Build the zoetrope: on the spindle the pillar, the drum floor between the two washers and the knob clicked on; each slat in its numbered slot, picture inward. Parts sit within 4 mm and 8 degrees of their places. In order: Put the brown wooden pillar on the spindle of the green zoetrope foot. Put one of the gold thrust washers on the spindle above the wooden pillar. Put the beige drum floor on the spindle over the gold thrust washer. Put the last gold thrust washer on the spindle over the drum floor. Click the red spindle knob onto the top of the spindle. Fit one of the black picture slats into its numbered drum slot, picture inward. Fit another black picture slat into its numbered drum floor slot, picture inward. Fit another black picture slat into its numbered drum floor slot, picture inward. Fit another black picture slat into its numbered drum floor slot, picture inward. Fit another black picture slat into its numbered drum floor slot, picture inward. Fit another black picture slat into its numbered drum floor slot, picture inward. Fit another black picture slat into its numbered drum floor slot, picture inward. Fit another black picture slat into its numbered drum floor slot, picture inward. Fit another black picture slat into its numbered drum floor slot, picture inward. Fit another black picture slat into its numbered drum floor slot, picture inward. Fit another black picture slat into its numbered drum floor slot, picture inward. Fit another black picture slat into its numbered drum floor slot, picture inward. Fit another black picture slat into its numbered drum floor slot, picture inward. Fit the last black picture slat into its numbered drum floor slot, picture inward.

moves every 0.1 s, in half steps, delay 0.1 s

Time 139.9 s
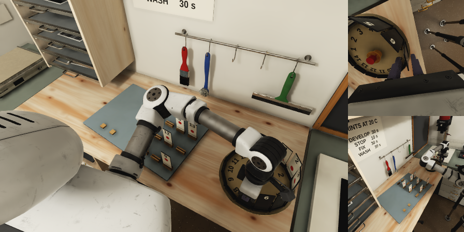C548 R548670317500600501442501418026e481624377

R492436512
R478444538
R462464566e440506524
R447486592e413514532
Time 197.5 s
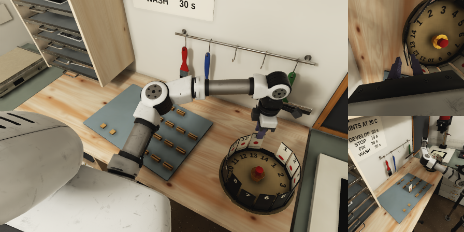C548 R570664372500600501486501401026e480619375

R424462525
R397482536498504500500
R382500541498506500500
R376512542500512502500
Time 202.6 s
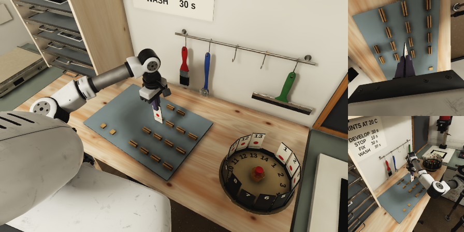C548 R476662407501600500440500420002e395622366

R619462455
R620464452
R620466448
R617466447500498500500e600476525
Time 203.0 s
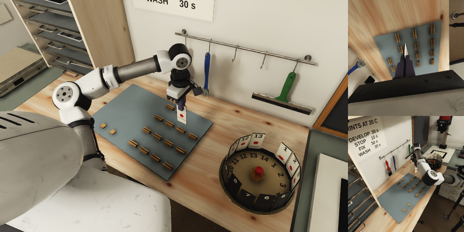C548 R505653395500600500441500419002e419612374

R617466445e607494527
R617466445500498498500e610490516
R617466445e611480502
R616464443e613476491
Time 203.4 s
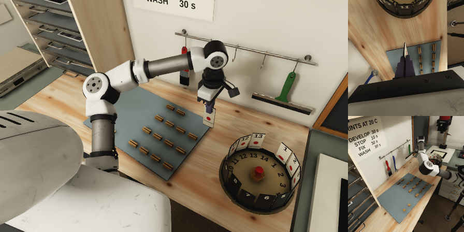C548 R531645383500600499442500418002e444609377

R617464445
R620464450502498498500e625500482
R621464456e632508474
R623470464e632504460
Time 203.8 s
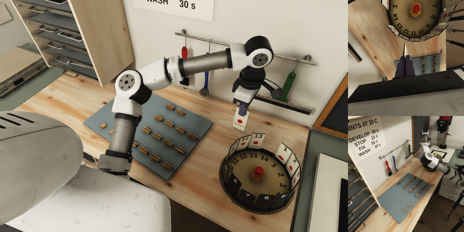C548 R553638372500600500443500418002e464607374

R622476470
R606494480
R582518490
R549552497
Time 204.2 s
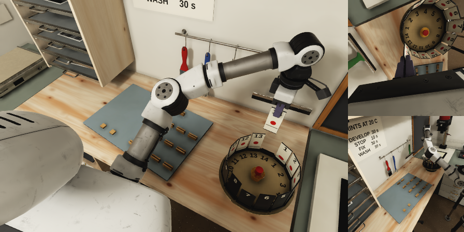C548 R579636366500600499443500418002e495609362

R521582501
R505594505
R500590502
R498572500
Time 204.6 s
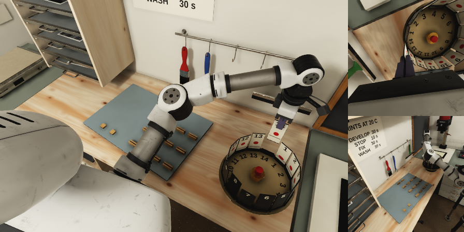C548 R582652366501600500443500418002e495615365

R498554500
R498536500
R500524500
R500512500
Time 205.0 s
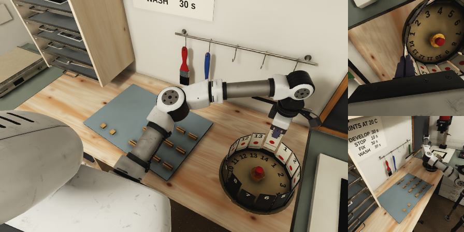C548 R582663366501600500443500418002e493620369

R500506500
hold
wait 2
R500502500
R502506500
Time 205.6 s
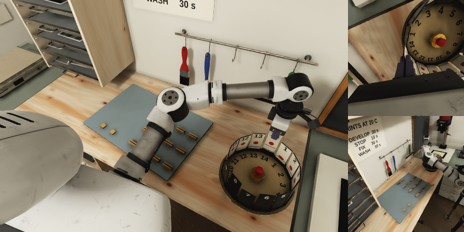C548 R582664366501600500443500418002e493621369

R502510500
R500512500
R500512500
R500512500
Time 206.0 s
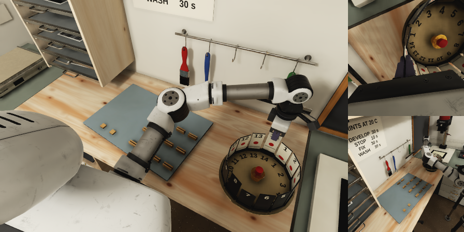C548 R582666366501600500443500418002e493622370

R500512500
R498512500
R498512500
R500510500
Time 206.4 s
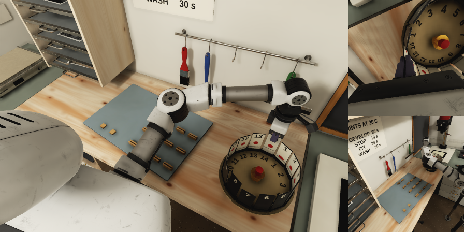C548 R582669366501600500443500418002e493623370

R500508502
R500508500
R500506500
R500502500500500500524
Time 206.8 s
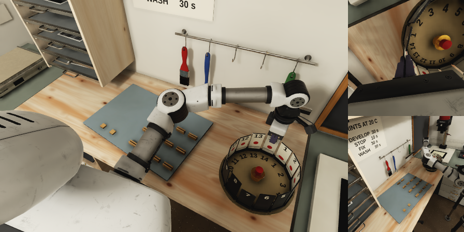C548 R582671366501600500443500418002e492624371

R500500500
hold
hold
hold
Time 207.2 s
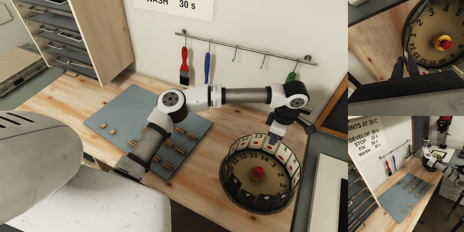C548 R582671366501600500443500418022e492624371

hold
hold
hold
hold
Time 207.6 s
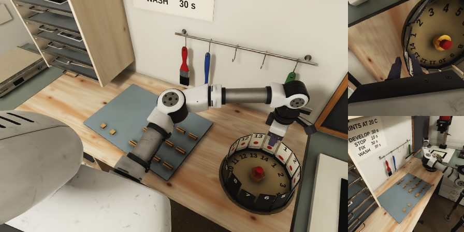C548 R582671366501600500443500418026e492624371

hold
hold
R500486500
R500470500500500502500
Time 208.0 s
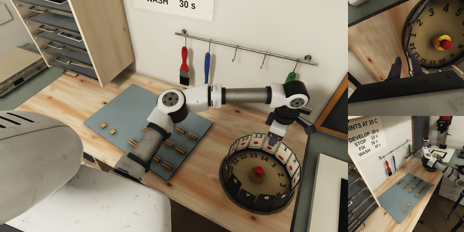C548 R582671366501600500443500418026e492624371

R498442498
R490420494
R472410484
R455414475500500500540
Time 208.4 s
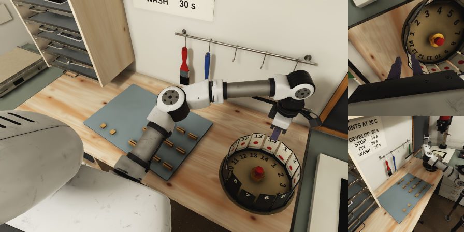C548 R581657365500600500443500418026e491616368

R449430475500498500540
R453446476500500502540
R465462481500500502540
R474472485498500500540
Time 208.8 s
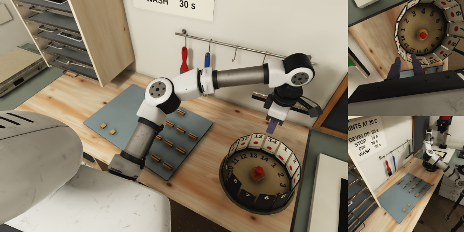C548 R570643360500600501443501418043e484609369

R482480492498500500530
R487488495
hold
R498498498
